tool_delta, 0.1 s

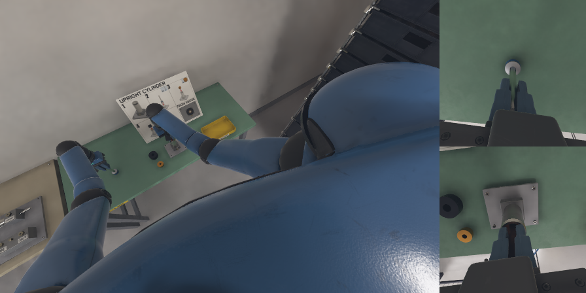R -279 757 429, 0 100 0, 79 0 61, 11. L -614 793 266, 0 100 0, 86 0 51, 11. Base. Camera 1750, 0 90 44, 100 0 0

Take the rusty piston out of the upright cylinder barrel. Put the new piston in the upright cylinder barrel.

R500500486500500501489 L500500486499501502489 B500500500
